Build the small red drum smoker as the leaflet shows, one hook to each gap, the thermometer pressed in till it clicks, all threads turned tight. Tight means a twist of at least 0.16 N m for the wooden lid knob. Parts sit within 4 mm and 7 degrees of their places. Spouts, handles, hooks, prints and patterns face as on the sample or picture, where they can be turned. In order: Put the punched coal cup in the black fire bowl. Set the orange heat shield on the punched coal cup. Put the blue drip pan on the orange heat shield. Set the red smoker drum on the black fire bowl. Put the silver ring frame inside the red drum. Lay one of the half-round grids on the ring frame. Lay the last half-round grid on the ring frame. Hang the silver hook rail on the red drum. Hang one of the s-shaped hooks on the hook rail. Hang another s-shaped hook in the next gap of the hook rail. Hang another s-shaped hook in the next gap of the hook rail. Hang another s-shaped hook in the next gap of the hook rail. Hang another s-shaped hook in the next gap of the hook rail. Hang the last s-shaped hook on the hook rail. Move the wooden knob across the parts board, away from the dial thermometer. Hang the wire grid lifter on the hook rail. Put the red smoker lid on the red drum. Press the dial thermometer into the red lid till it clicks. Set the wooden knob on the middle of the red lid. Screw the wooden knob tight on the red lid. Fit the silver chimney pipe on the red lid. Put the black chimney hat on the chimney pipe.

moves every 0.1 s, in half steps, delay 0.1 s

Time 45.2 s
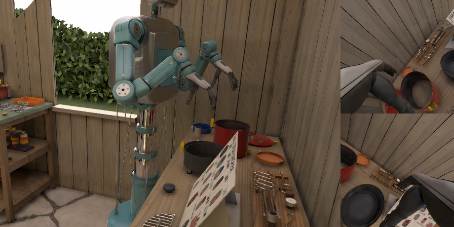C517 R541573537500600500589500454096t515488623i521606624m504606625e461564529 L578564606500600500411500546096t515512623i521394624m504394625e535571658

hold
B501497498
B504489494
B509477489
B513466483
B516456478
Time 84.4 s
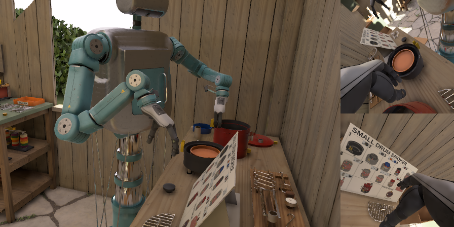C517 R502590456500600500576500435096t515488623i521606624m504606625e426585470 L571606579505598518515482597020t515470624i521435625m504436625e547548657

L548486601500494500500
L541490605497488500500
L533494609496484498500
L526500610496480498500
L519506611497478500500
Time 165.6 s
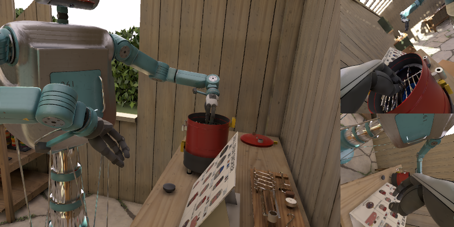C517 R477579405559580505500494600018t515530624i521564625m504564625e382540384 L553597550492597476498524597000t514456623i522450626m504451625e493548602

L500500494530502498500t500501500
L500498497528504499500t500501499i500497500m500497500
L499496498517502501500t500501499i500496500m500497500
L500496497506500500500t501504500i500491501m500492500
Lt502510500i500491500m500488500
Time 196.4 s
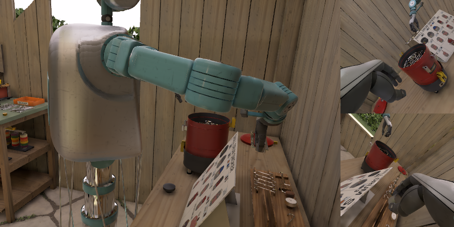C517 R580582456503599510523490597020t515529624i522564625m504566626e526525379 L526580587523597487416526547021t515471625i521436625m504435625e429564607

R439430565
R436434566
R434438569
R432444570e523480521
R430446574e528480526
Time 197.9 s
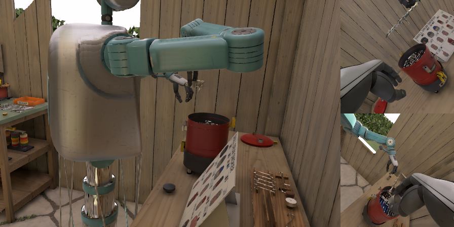C517 R525545514503599510522490597020t515529624i522564625m504566626e549509416 L526580587523597487416526547021t515471625i521436625m504435625e429564606

R439510565e505482598
R456528544e502500569
R477544523e503520538
R491554505
R498556499
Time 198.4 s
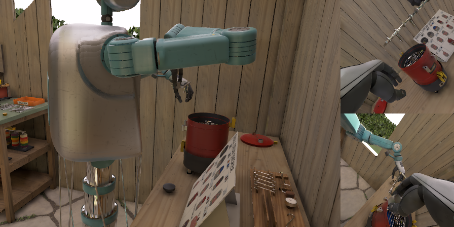C517 R513551526502599510521490597020t515529624i522564625m504566626e551507439 L526580587523597487416526547021t515471625i521436625m504435625e429564607

R500554500
R500554500
R500556500
R501556498
R501554498
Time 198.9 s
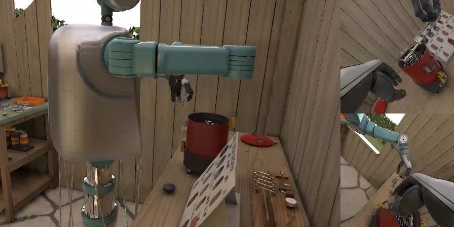C517 R513566526502599510521489597020t515529624i522564625m504566626e552518439 L526580587523597487416526547021t515471625i521436625m504435625e429564607

R500552500
R500548500e499528497
R501542498
R503528499
R502512501
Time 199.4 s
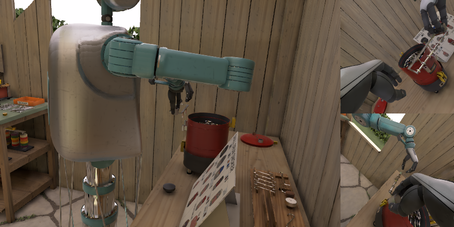C517 R513579526502599510521489597020t515529624i522564625m504566626e551527439 L526580587523597487416526547021t515471625i521436625m504435625e429564607

R500502500
hold
hold
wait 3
Rm500491496
R500500500
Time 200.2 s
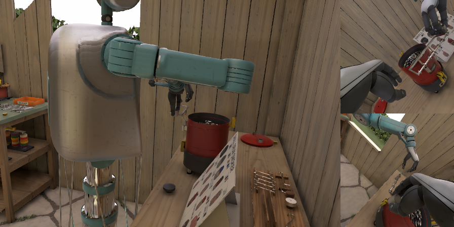C517 R513579526502599510521489597020t515529624i522564625m504566626e551528439 L526580587523597487416526547021t515471625i521436625m504435625e429564607

R503508497502498496500
R506516496501498492500
R504518495501498492500
R504518495502498495500
R503518497
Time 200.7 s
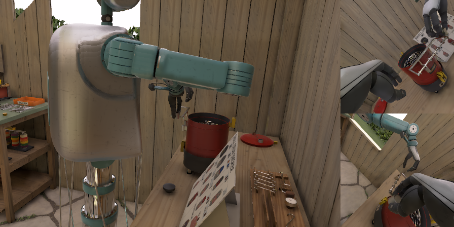C517 R514582526506599511519488597020t516529624i522564625m504565625e551530438 L526580587523597487416526547021t515471625i521436625m504435625e429564607

R503514499
R500508500
hold
hold
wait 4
R503500499500496500500
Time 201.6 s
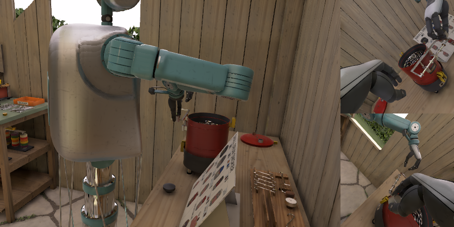C517 R514585525507599512519487597020t516529624i522564625m504565625e551532437 L526580587523597487416526547021t515471625i521436625m504435625e429564607

R503502497500492500500
R504506495500492500500
R502508496
R501508498500498500500
R500508500
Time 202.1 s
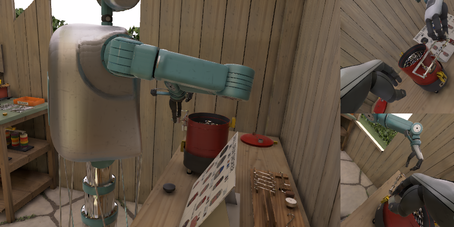C517 R515586525506599512514488598020t516529624i522564625m504565625e551532435 L526580587523597487416526547021t515471625i521436625m504435625e429564607

R500510500
R500510500
hold
hold
hold
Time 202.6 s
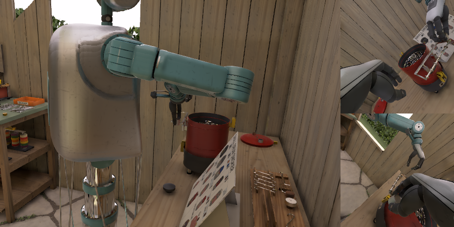C517 R515589524506599511514488598020t515529624i522563625m504565625e550534435 L526580587523597487416526547021t515471625i521436625m504435625e429564607

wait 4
R500508500
R500516500
R500520500
R500520500
R500520500
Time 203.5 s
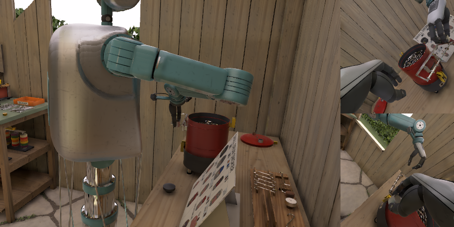C517 R515591524506599511514488598020t516529624i522563625m504565625e550536435 L526580587523597487416526547021t515471625i521436625m504435625e429564607

R500516500
R500510500
hold
hold
hold
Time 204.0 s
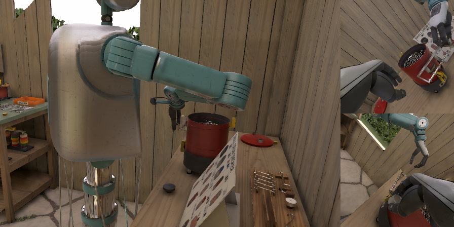C517 R515595524506599511514488598020t516529624i522563625m504565625e549538435 L526580586523597487416526547021t515471625i521436625m504435625e429564607

Rt500508498i499495498m501496498
Rt500501500i500500501m500500501
Rt500499500i500501500m500501500
Rt500499500i500502500m500502500
Rt500499499i500502499m500502499
Rt500498500i500503500m500503500
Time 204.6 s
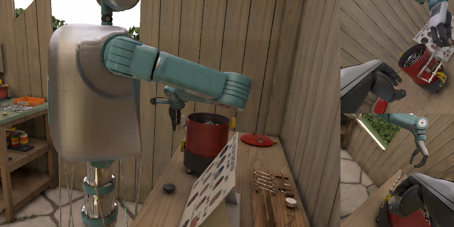C517 R515595524506599512514488598024t515526624i522565625m504566625e549538435 L526580587523597487416526547021t515471625i521436625m504435625e429564607

Rt500492500i500510500m500508500
hold
hold
hold
hold
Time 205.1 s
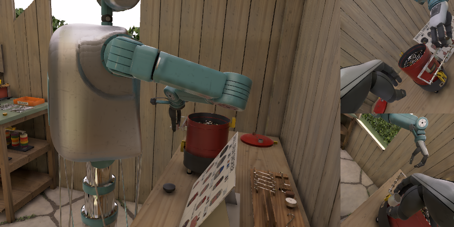C517 R515595524506599512514488598040t515519624i522575625m504574625e549538435 L526580587523597487416526547021t515471625i521436625m504435625e429564607

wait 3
R500480500e505478504 L506498476498502499500
R503460499498500499500t500503500i499498500m500498500 L510496452497502497500
R511452494493506501500t500509500i499492500m500492500 L514496430498502495500
R522456486489512504500t500512500i500489500m500489500 L516496415496502494500
R547460468489516506500t500511500i500489500m500489500 L520494410494504493500
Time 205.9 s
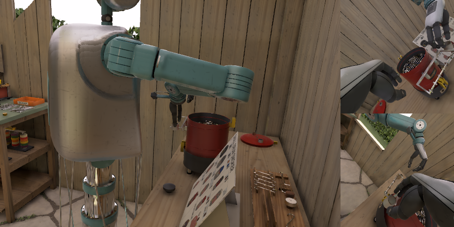C517 R516588524506599510515490598037t515521624i521573625m504573625e551532435 L528580578524596486417528548021t515471625i521436625m504435625e431566605

R569462454489520506500t500499500i500501500m501500500 L520494410494504493500
R582466444489522506500t500505498i500497499m500498499 L518494410496504494500
R583472441490522507500t500502500i500497500m500497500e490460423 L517494411496502494500
R584476439492520508500t500503500i500497500m500496500e485464421 L517496411496502494500
R585480437492520508500i500498501m500497501e481474430 L517496411495504491500
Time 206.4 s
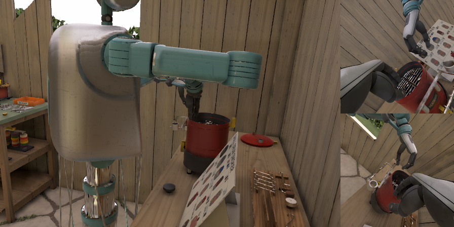C517 R533579512501600499533500594018t515531623i521564625m504564625e550521421 L533578554529594481420535549021t515471625i521436625m504435625e440573597

R584486434492520508500t500499500i500501500m501500500e478484436 L517496411495504491500
R584490434494522508500t500507498i500495499m500498499e477488439 L519494412496504494500
R583496432494522508500t500500501i500498500m500499500 L519494412496502494500
R582500429493524510500t500501500i500499500 L517494411494502493500
R580504428495524511500t500506499i500496499m500497500 L518496410494504493500
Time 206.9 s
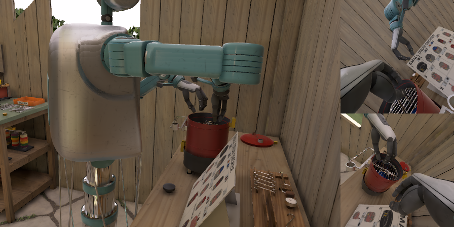C517 R552575496494600494548508587012t516534623i521561625m504561625e544516403 L538577533534591477424541550021t515471625i521436625m504435625e450580584

R578510427495526511500t500501500i500499500m500499500 L517496411496504494500
R574520426494528513500t500506498i500496499m500498499 L519494412496502494500e533508449
R571528424494528513500t500496501i500502501m500502500 L517494418496502494500e536494472
R563536427494528513500 L514496434496502494500e533488490
R553540434494526513500 L510498454498502495500e522492490
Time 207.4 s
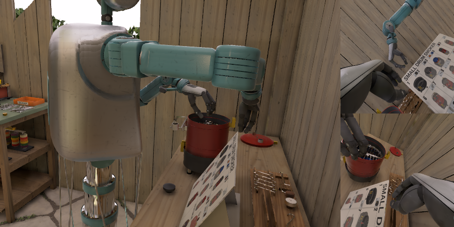C517 R574579474480598493567519572006t516537623i521558624m504559625e539518394 L543575507539588473428548550021t515471625i521436625m504435625e459582571

R538534449495520511500 L505498474
R524524465497514507500 L500500491498502499500
R512512483498508504500
hold
hold
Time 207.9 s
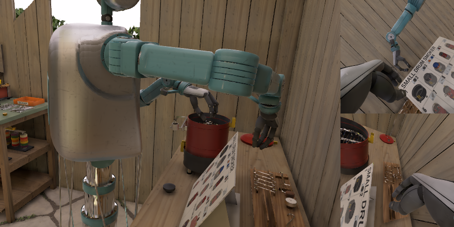C517 R583586462470595494576528559012t515533624i521560625m504561625e538520393 L544575500541587471430550550021t515471625i521436625m504435625e462581570

R500500500
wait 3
R499500502 L502500501
hold
hold
L499500502
hold
hold
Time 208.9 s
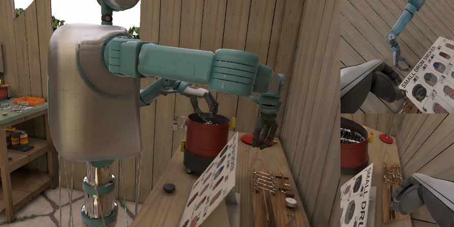C517 R583586463470595494576528559012t515533624i521560625m504561625e538520393 L544575501541587471430550550021t515471625i521436625m504435625e462581570

B501500503
B504500513
B507499526
B511497539
B515496551
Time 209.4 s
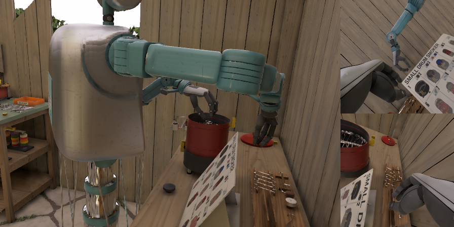C517 R586586471470595492573528563013t515533624i521560625m504561625e543520397 L545575507542587473427550546021t515471625i521436625m504435625e460581571

B518496560
B519496567
B520496571
B521496573
B521496572
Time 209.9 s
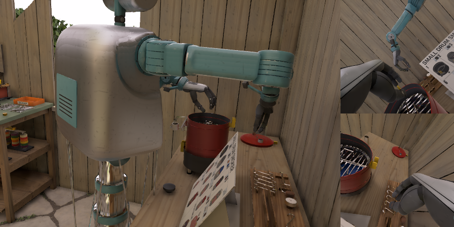C517 R596586509473595485555528579013t515533624i521560625m504561625e571520425 L548575534548587484418550527021t515471625i521436625m504435625e450581575

B520496567
B517496560
B515497552
B512498542
R500500500 B508498529
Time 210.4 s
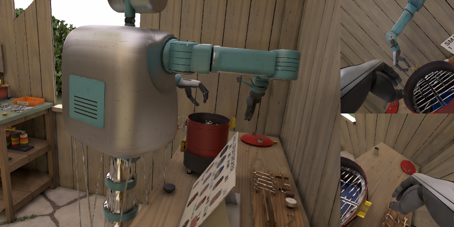C517 R596586547477595479535528589013t515533624i521560625m504561625e593520462 L543575560550587496414550507021t515471625i521436625m504435625e438581577

B504499515
hold
hold
hold
hold
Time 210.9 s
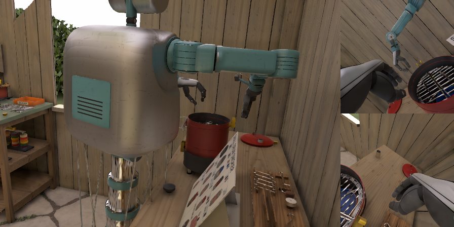C517 R595586554478595479532528591013t515533624i521560625m504561625e596520471 L542575564550587498414550504021t515471625i521436625m504435625e435581578

hold
R516514492503502498500
R532532484506504494500
R550552477509506492500
R561566472512506490500
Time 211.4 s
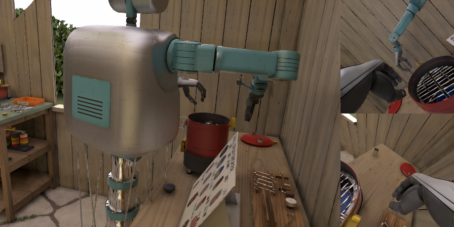C517 R598590552480596481533525591013t515533624i521560625m504561625e596522469 L542575564550587498414550504021t515471625i521436625m504435625e435581577

R564578470516508487500
R560584471518510484500
R550590470520512482500
R537592469523514480500
R522584467521512481500
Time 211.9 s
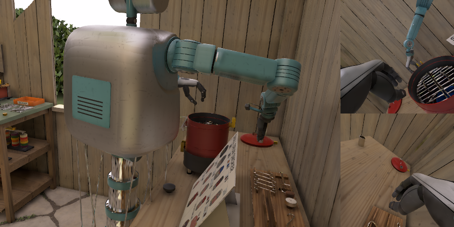C517 R615613545492600498544505590013t515533624i521560625m504561625e595529462 L542575564550587498414550504021t515471625i521436625m504435625e435581577

R510572467521510484500
R503566467519510485500
R500562460516510485500
R499556455516510485500
R498548453516508487500
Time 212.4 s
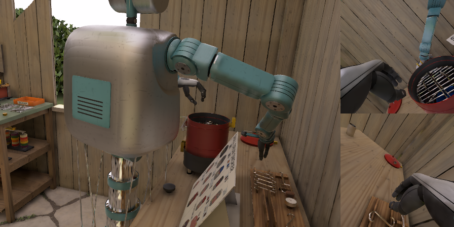C517 R618631536507599515552484584013t515533624i521560625m504561625e590541454 L542575564550587498414550504021t515471625i521436625m504435625e435581577

R497540459511506491500
R500526471507506493500
R500512486
hold
hold
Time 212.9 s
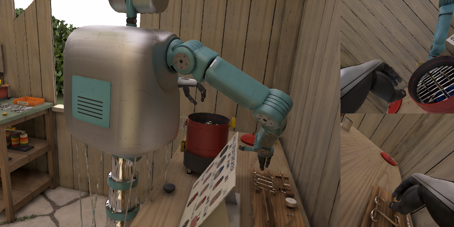C517 R618638528514597522554474580013t515533624i521560625m504561625e583551446 L542575564550587498414550504021t515471625i521436625m504435625e435581578

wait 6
R502500499
hold
hold
hold
R501516502500498500500
R505532504
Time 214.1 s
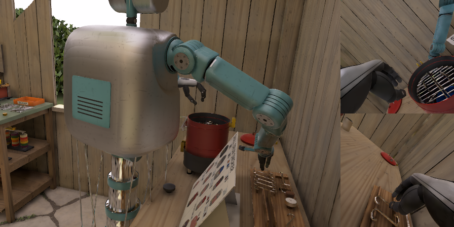C517 R618638528514597521554474580013t515533624i521560625m504561625e583551446 L542575564550587498414550504021t515471625i521436625m504435625e435581577

R504534507
R504528507
R503524505
R502520503t500502500i500498500m500498500
R501512502t500504500i500496500m500496500
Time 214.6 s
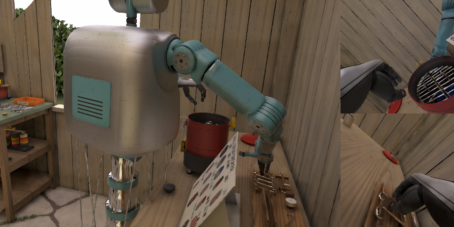C517 R619646530514597522553474581013t515533624i521560625m504561625e580558449 L542575564550587498414550504021t515471625i521436625m504435625e435581577

R501506502t500501500i500499500m500501500
R501502502t500503499i500498499m500499500
Rt500503499i500498499
hold
hold
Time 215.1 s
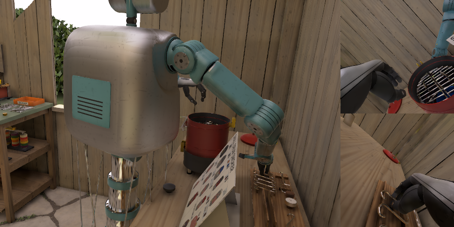C517 R619647530514597522553474581005t516537623i521557625m504559625e580560450 L542575564550587498414550504021t515471625i521436625m504435625e435581577

hold
Rt499501501i500498501m500496500
hold
Ri500497501m500495500
Rt500500501i500495500m500495500
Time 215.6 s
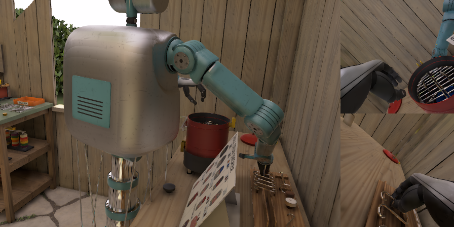C517 R619647530514597522553474581002t515538624i521555626m504556625e579560450 L542575564550587498414550504021t515471625i521436625m504435625e435581577

Rt500502499i500498499m500500499
Rt501503498i500498498
Rt501506498i499497498m500499499
hold
Rt500505500i500497500m500497500
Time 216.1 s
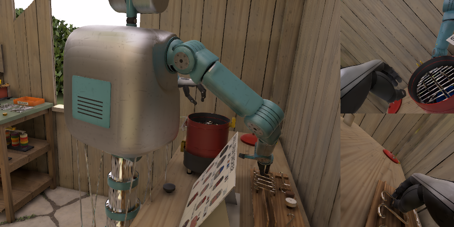C517 R619647530514597522553474581000t515539624i521553625m504555625e579560450 L542575564550587498414550504021t515471625i521436625m504435625e435581577

hold
Ri500497500
hold
Rt500501499i500498499
Rt500500499i500500499
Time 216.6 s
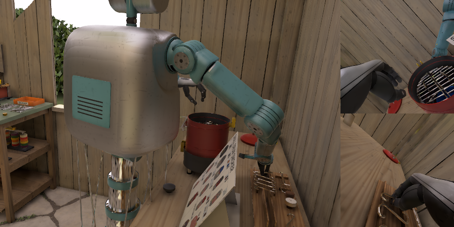C517 R619647530514597522553474581000t515541624i521552626m504553625e579560450 L542575564550587498414550504021t515471625i521436625m504435625e435581577

Rt500499500i500502500m500501500
Rt500498500i500503500m500502500
Rt500495500i500506500m500506500
Rt500494500i500507500m500507500
Rt500494500
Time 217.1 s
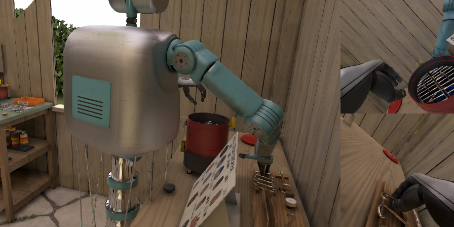C517 R619647530514597522553474581003t515538624i521556625m504556625e579560450 L542575564550587498414550504021t515471625i521436625m504435625e435581577

hold
Rt500496501
hold
Rt500496501
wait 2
R499500498t501500500i500499499
R497498499t501503499i500497499
hold
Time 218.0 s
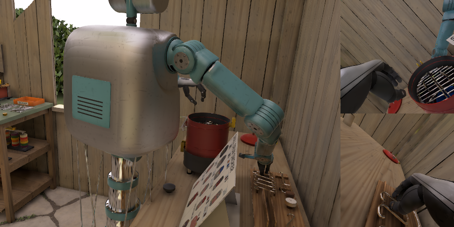C517 R619647530514597522553474581011t515534624i521560625m504560625e580560449 L542575564550587498414550504021t515471625i521436625m504435625e435581577

R500498500
Rt500501500
Rt499501501i500498501m500496500
hold
Rt499502501i500497500m500496500
Rt500503500i500495500m500496500
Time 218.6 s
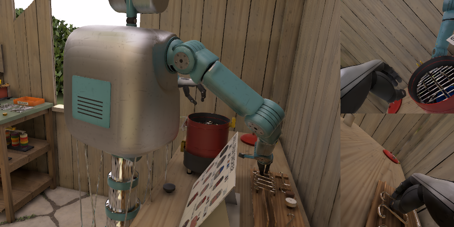C517 R619647530514597522553474581006t515537624i521557625m504559625e580560449 L542575564550587498414550504021t515471625i521436625m504435625e435581577

Rt500504500i500495500m500496500
Rt500499500i500498500m500495500
Rt500503499i499498499m500500499
Rt501505498m500501499
Rt501507498i500497499m500500499
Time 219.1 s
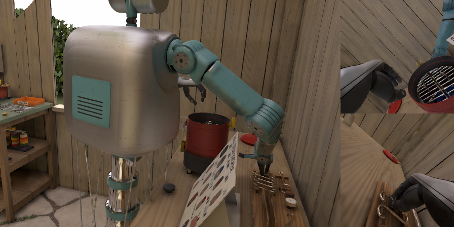C517 R619647530514597522553474581002t515537625i521553626m504554626e580560449 L542575564550587498414550504021t515471625i521436625m504435625e435581577

hold
Rt500505499
hold
hold
R500482500
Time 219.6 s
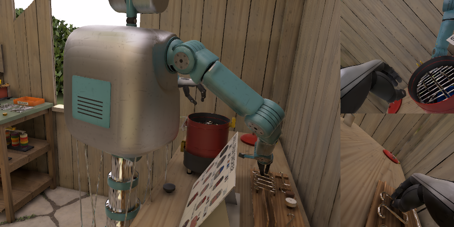C517 R619647530514597522553474581001t515538624i522554626m504555625e580560449 L542575564550587498414550504021t515471625i521436625m504435625e435581577

R502464496
R505456478501504502500
R506460458504508502500
R510460431508514505500
R514456415509522506500e494446439
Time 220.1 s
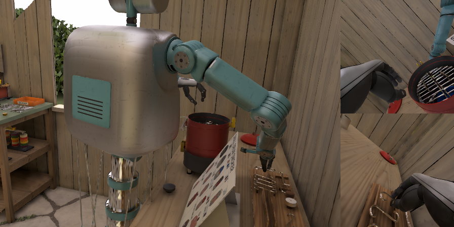C517 R620639526514596522556474579001t515538624i522554626m504555625e582552444 L542575564550587498414550504021t515471625i521436625m504435625e435581577

R515444416513528508500e502424448
R511432436515530509500
R504424466515532509500
R499420498514534510500
R492418529514534510500
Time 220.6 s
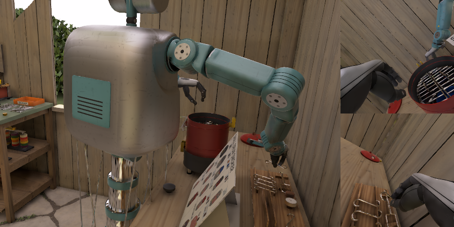C517 R623623509514594530575470559001t515538624i522554626m504555625e584531433 L542575564550587498414550504021t515471625i521436625m504435625e435581577

R488418548515532509500
R485422565515530509500
R484426575513530508500
R482430579513528508500
R480434580513528508500
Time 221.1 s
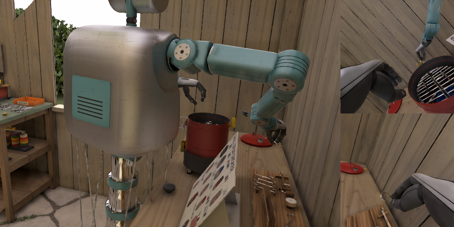C517 R620601522516591538591471531001t515538624i522554626m504555625e586524436 L542575564550587498414550504021t515471625i521436625m504435625e435581577

R476438585513526508500
R474440588513526508500
R475442586513526508500
R476446577512526507500
R480458558510522505500
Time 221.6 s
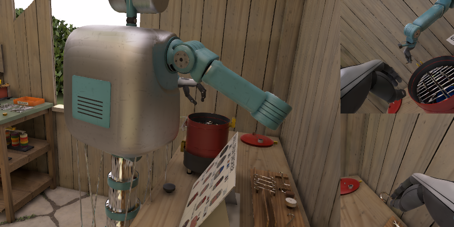C517 R614585544519588544597477504001t515538624i522554626m504555625e582555449 L542575564550587498413550504021t515471625i521436625m504435625e435581577

R485472539507516503500
R492486517
hold
hold
R500500500
